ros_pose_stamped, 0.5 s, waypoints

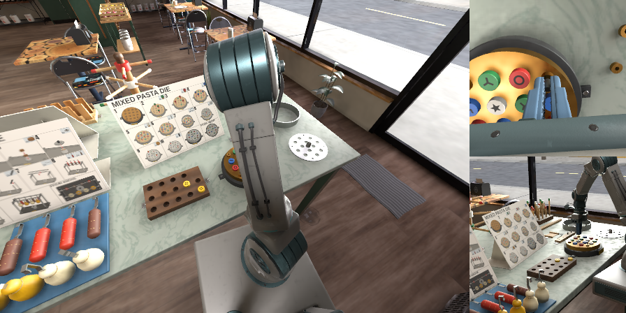R 475 -102 81, 1 1 -100, 15 -99 -1, 6. Camera -4 127 627, 61 -19 -77, -30 -95 0
pose: {position: {x: 0.4755, y: -0.1017, z: 0.0806}, orientation: {x: -0.997, y: -0.074, z: -0.004, w: 0.004}}
gripper: {position: 0.0064}

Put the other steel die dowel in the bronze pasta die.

pose: {position: {x: 0.4743, y: -0.1022, z: 0.0761}, orientation: {x: -0.997, y: -0.075, z: -0.001, w: 0.002}}
gripper: {position: 0.0204}
